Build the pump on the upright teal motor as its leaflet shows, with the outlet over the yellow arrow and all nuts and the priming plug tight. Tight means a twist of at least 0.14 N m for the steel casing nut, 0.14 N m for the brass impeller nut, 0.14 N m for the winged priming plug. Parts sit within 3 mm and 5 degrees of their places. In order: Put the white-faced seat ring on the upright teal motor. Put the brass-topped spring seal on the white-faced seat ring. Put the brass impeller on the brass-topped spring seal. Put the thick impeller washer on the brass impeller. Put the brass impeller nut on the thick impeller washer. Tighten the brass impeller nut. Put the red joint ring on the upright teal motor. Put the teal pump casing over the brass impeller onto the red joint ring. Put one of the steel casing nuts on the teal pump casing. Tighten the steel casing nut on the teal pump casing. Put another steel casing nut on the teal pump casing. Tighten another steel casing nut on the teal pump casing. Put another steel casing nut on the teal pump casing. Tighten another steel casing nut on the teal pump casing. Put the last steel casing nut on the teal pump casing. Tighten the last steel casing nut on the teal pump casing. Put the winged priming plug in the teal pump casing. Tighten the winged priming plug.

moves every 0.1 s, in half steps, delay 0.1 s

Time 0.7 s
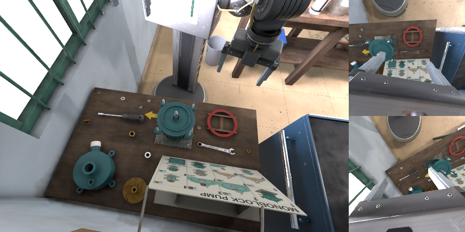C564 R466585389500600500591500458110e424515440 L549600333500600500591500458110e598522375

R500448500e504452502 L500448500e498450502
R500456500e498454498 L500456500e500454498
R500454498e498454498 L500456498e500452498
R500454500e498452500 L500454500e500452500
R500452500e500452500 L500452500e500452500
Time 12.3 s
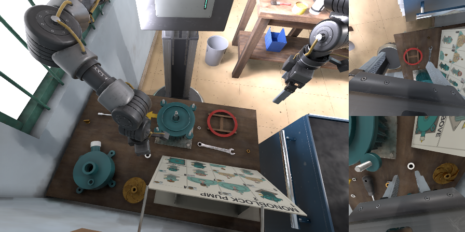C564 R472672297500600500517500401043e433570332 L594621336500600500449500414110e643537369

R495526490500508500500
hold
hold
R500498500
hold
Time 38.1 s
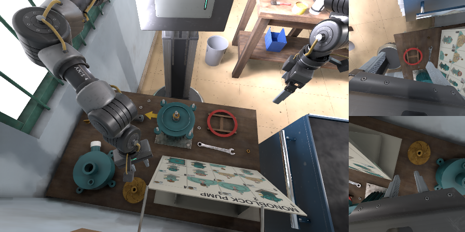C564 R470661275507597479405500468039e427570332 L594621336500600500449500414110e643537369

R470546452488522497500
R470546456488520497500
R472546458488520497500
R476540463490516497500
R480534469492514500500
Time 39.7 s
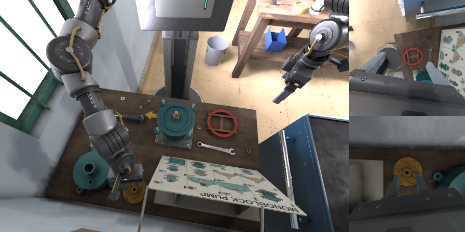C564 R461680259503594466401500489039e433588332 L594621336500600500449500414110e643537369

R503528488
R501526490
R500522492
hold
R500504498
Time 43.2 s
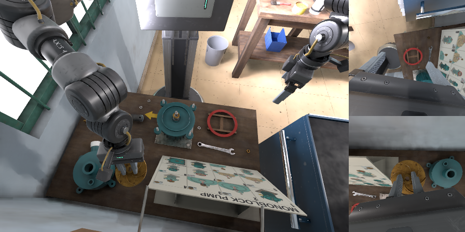C564 R467637269503594466400499490024e424557335 L594621335500600500449500414110e643537369

R532480548
R541490562500502500500
R552496573e508486502
R560498587502502500500e520482501
R567500598502502500500e536466502
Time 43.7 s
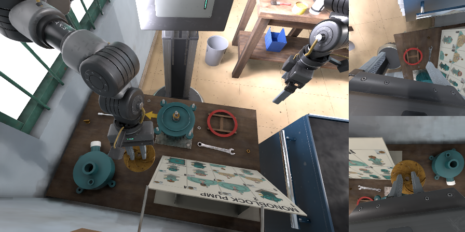C564 R475632281502594465400500492024e424553336 L594621335500600500449500414110e643537369

R569498604500504500500e546458502
R571498606500504500500e564452503
R571498606502504500500e570458504
R569502602e580458506
R565512598502502500500e586464508
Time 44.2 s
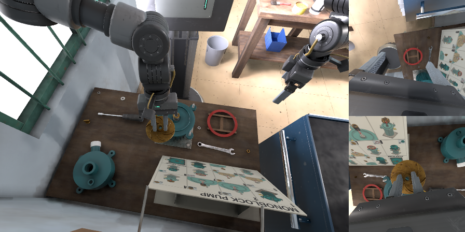C564 R491632305501594465400500495024e435544336 L594621336500600500449500414110e643537369

R558520587500502500500e584480506
R543524566e566502501
R528522543500502500500e544510498
R511514519e522508499
Re508502500
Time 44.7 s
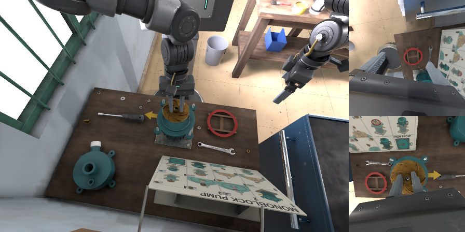C564 R504637323501594465400499497024e452541337 L594621336500600500449500414110e643537369

hold
hold
hold
hold
hold
R500500500500498500500
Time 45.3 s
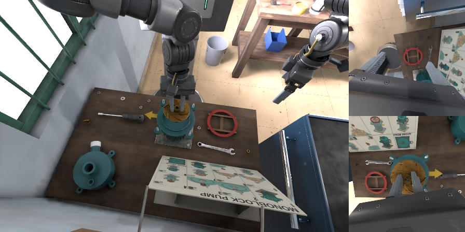C564 R504638324501594465400500497024e453541337 L594621335500600500449500414110e643537369

R500502500502496500500
R500506500502496500500
R500508500
R500510502
R500510502
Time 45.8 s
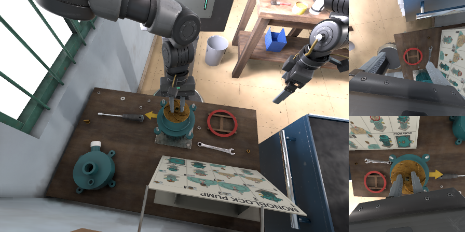C564 R504639323501594466400499495024e453543337 L594621335500600500449500414110e643537369

R500510502
R500510500
R502510500
R502510500
R502510500
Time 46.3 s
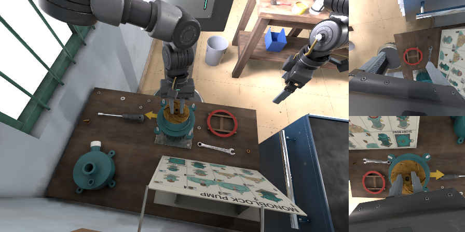C564 R504642324501594466400499495024e453545336 L594621336500600500449500414110e643537369

R502510502
R502510502
R502510502
R502512500
R502510500
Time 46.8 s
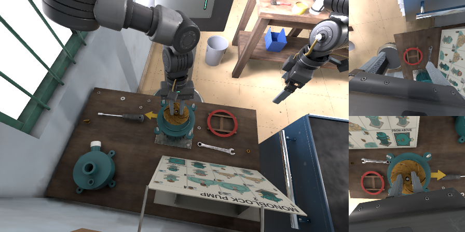C564 R504645324501594466400499495024e454547335 L594621336500600500449500414110e643537369

R502510500
R502510500
R502512500
R502510500
R502508500
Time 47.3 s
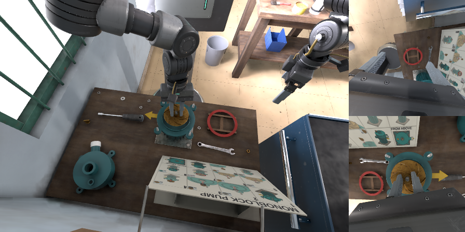C564 R504648324501594466400499495024e454549335 L594621336500600500449500414110e643537369

hold
R500498500
R502498500
hold
hold
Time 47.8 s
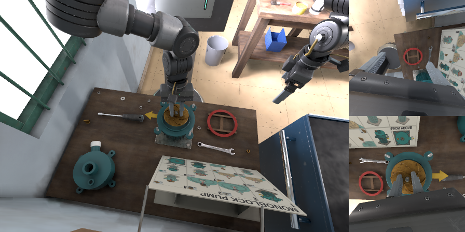C564 R504648324501594467400499495024e454550334 L594621335500600500449500414110e643537369

hold
hold
R502498500500500500515
R502500500498500498507
hold
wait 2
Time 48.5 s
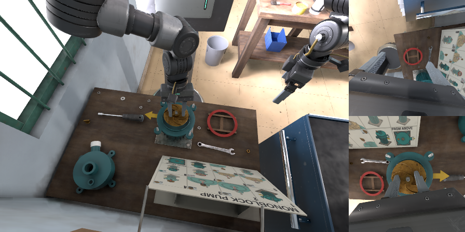C564 R504648324502594466400500495032e454550334 L594621336500600500449500414110e643537369

hold
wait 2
R498480502502498500504
R492460506504496500500
R475450521512486503500
R452460538522476503500
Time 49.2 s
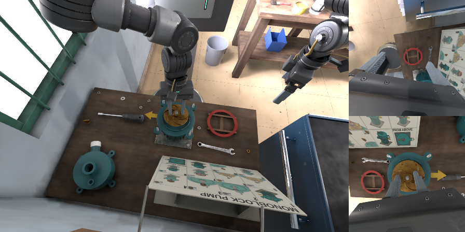C564 R503643324502594467400500493035e452547335 L594621335500600500449500414110e643537369

R429484554530464506500
R411504563534458506500
R402522569534454510500
R404532567529454512500e418522506
R411548563523456511500e438532503
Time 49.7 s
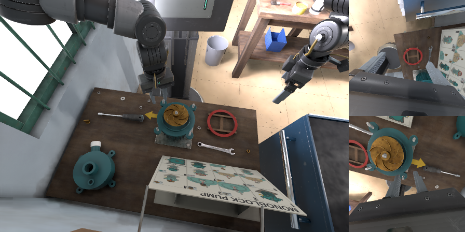C564 R485642338503600491407500463035e431545337 L594621335500600500449500414110e643537369

R415560560519458511500e448542499
R417568556517460511500e458548498
R417570554517460513500
R417570554517462515500
R417570554517462517500
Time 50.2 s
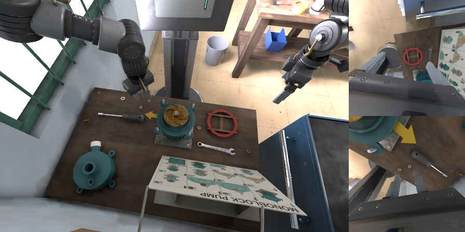C564 R465657351494600506426500433035e419555337 L594621336500600500449500414110e643537369

R415570554517462521500
R415568552517462523500
R419562548517464525500
R428556542515468525500
R444544533513474521500
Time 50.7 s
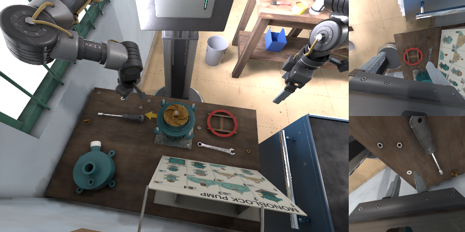C564 R445673364473595516449500414035e418570335 L594621336500600500449500414110e643537369

R461530524507482516500e530532492
R477516513503490510500
R492506506
hold
hold
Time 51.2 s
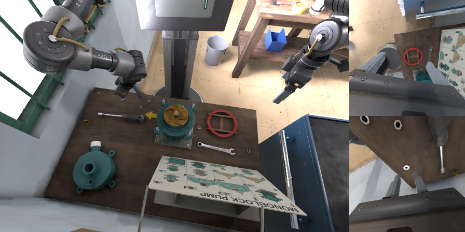C564 R438679368462591517459500409035e423578333 L594621336500600500449500414110e643537369

hold
R492518504
R484536509
R475550513
R475548513
R482540509
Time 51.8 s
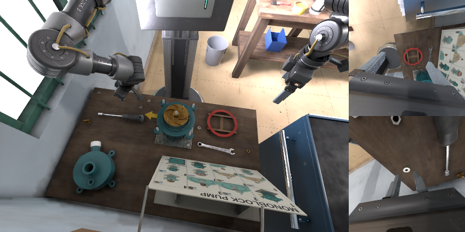C564 R435685369462591517459500409035e421583334 L594621336500600500449500414110e643537369

R488530507
R494516504
hold
hold
R500500502
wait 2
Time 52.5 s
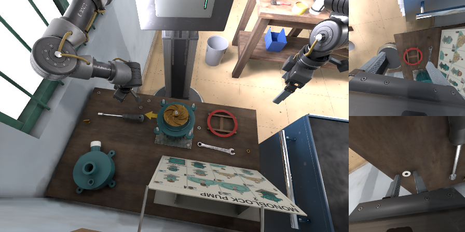C564 R433690370463591517459500409035e419589336 L594621336500600500449500414110e643537369

R500500500500500500465
hold
hold
hold
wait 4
R510478497
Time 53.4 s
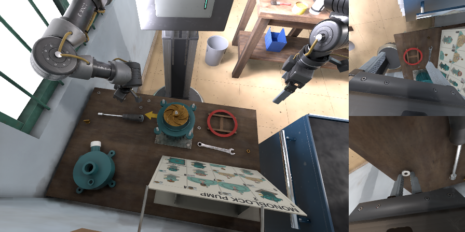C564 R433690370463591517459500409019e419589336 L594621336500600500449500414110e643537369

R520456491
R531438484500502500500
R539436478500504500500
R558434465500510500500
R574430454500516500500e549424489
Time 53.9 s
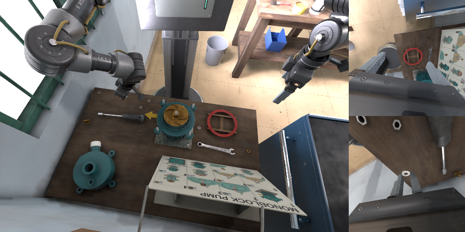C564 R439679367463591517458500409019e422580334 L594621336500600500449500414110e643537369

R585428446502520500500
R589428445502520500500
R589430445500520500500e560426501
R591428443500522500500e570416506
R589428443500522500500e568422510
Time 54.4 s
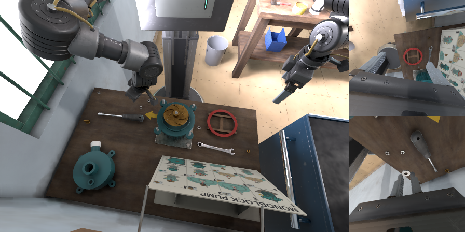C564 R459662354466591523444500417019e434563332 L594621335500600500449500414110e643537369

R591428445500520500500
R589430445500520498500
R589432445500520500500e569444518
R591436441500522500500e581446522
R593444441500520500500
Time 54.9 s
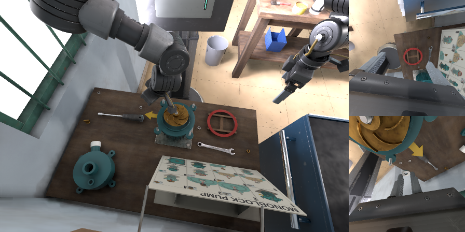C564 R481645341471591529430500428019e449547335 L594621335500600500449500414110e643537369

R597460441500522500500
R591480445498520500500
R568502455498516500500
R544514470498510500500
R519514487
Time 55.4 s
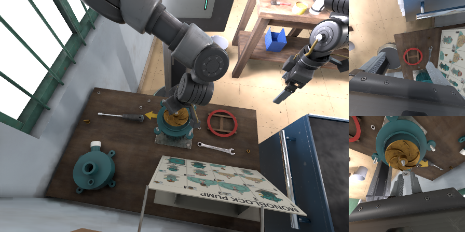C564 R501639328475591533420500440019e471545339 L594621335500600500449500414110e643537369

R506506496
hold
hold
hold
hold
hold
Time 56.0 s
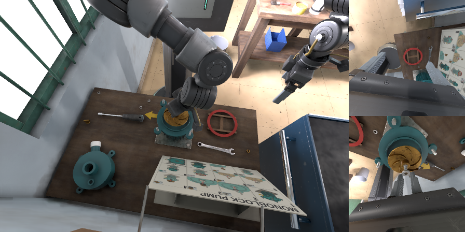C564 R503640327476591533419500441019e474547339 L594621336500600500449500414110e643537369

hold
R500502500
R500504498
R500508498
R498510500
R498512500
R498512500
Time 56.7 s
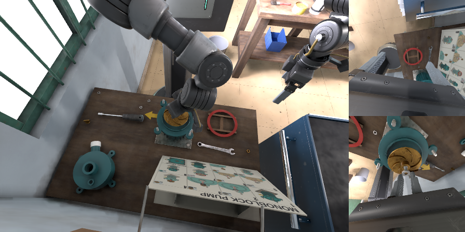C564 R503641327476591533419500441019e474548339 L594621336500600500449500414110e643537369

R500512500
R500512502
R500514500
R500512500
R500510500
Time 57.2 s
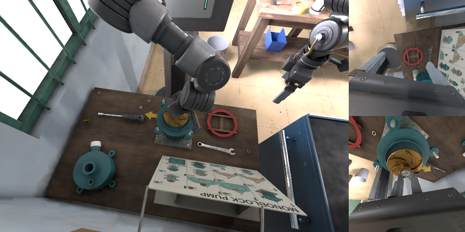C564 R502644327476591533419500441019e474550339 L594621336500600500449500414110e643537369

R500510500
R500510500
hold
hold
R500500500
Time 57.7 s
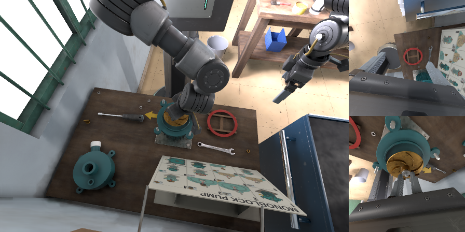C564 R502646327476591533419499441019e475551338 L594621336500600500449500414110e643537369

hold
hold
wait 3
R500500500500500500515
R500500500500500500509
hold
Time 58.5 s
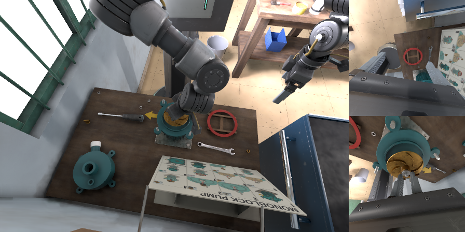C564 R502646327476591533419500441019e475551338 L594621336500600500449500414110e643537369

hold
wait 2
R496482504500498498500 L497522486500488500460e491502487
R487466509498496496500 L496546470500474500460e483514471
R467454522492490494500 L493574452500456500460e476534453
R446452535489482489500 L489590439500446500460e473550443
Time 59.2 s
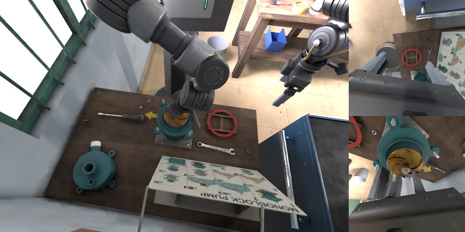C564 R502643328476592532420500440028e472549338 L594625333500600500456500410100e641538367

R429454548485476487500 L487602433500440500460e467562438
R423454556483472483500 L486606431498438500460e463568438
R421456560483472483500 L488608431498436500469e461570442
R423454560485472481500 L488606431498438500500
R423456560487472481500 L490606431498438500500
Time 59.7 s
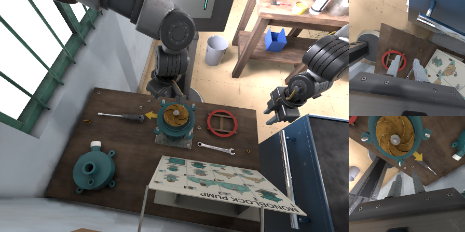C564 R487632339482597516433500426028e445534340 L591648318500600501502501400028e633552353

R423454560487472481500 L490604431498440500500
R427458556489474481500 L489594437498444500500
R433462551491476484500 L489584445498450500500
R450472541495482486500 L492564458498460500500
R466480528497486490500e438486537 L494548468498470500500
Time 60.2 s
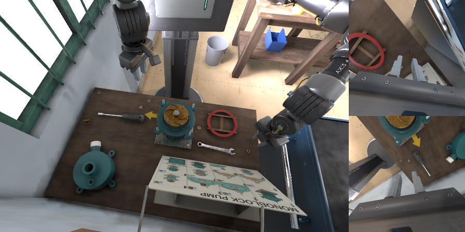C564 R469622352496600502451500413028e416526350 L589672303500600501547501412026e623570342

R483488515 L499526480
hold
L502502498
hold
hold
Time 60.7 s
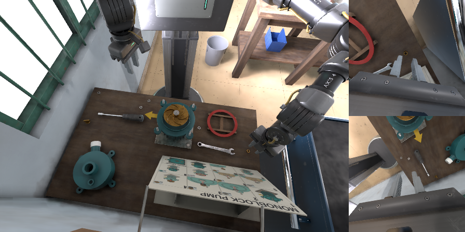C564 R465619356500600500456500410028e408524355 L588678298500600500558500419026e619576340

hold
L498520502500490500500
L496540502500480500500
L496556504500476500500
L498550502500482500500
